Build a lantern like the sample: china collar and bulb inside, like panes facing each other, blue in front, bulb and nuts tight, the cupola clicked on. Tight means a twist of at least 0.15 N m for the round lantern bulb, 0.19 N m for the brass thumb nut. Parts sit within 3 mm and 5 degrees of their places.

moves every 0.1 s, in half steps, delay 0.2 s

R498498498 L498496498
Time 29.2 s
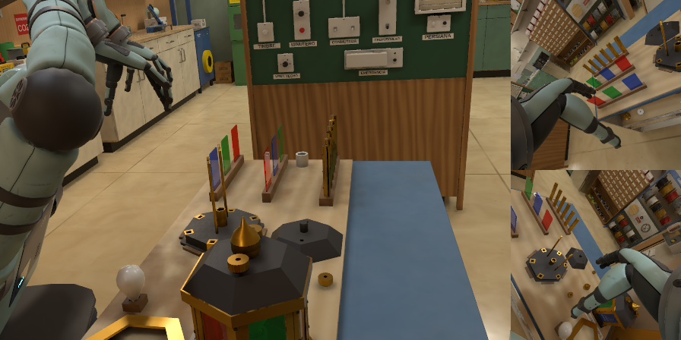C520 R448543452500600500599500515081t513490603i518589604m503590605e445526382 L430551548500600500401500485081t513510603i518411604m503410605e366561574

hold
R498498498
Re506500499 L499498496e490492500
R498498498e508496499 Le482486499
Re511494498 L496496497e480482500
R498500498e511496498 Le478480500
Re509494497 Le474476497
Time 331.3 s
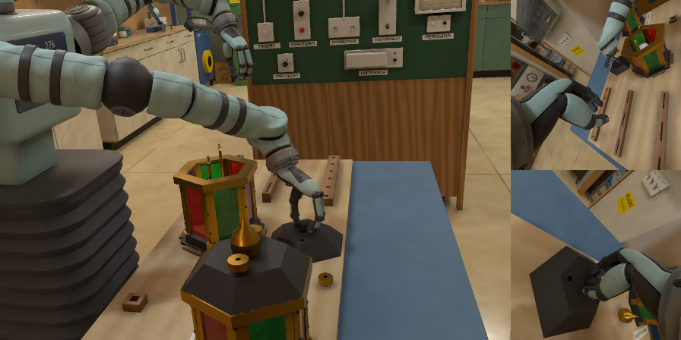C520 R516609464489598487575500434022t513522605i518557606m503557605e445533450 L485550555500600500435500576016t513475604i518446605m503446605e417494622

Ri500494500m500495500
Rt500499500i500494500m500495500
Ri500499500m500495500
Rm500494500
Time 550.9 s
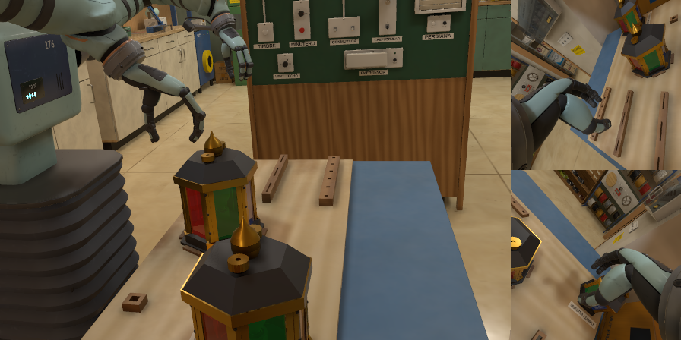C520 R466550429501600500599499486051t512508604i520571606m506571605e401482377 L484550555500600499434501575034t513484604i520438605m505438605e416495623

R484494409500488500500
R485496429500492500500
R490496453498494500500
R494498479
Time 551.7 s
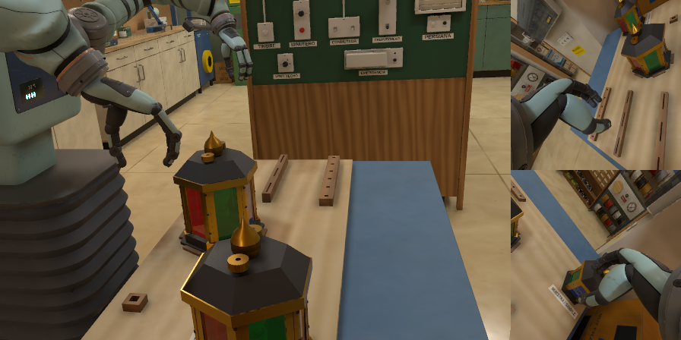C520 R461549404500600500600500497051t512508604i520571606m506571605e375489367 L484550555500600500434500575034t513484604i520438605m505438605e417495623

hold
hold
hold
hold
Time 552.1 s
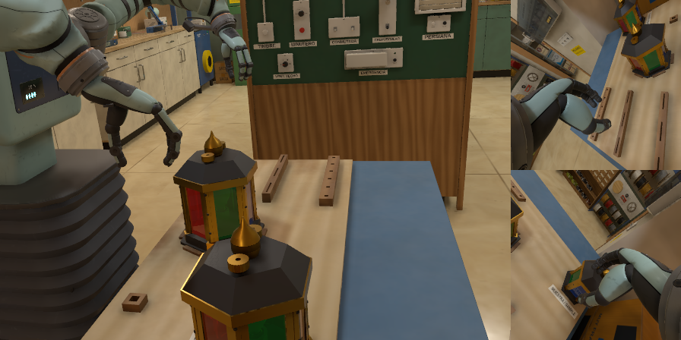C520 R461549404500600500600500497051t512508604i520571606m506571605e375489367 L484550555500600500434500575034t513484604i520438605m505438605e417495623

hold
hold
hold
hold
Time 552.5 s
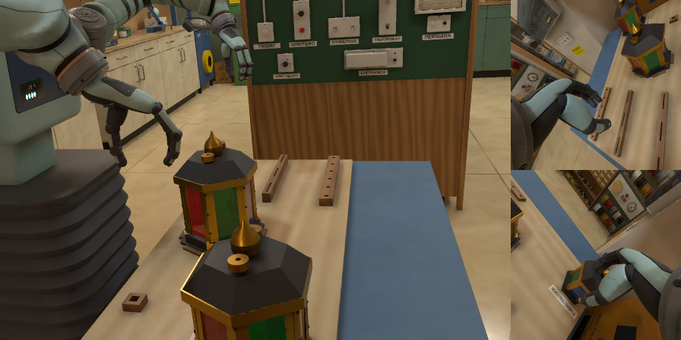C520 R461549404500600500600500497051t512508604i520571606m506571605e375489367 L484550555500600500434500575034t513484604i520438605m505438605e417495623

done
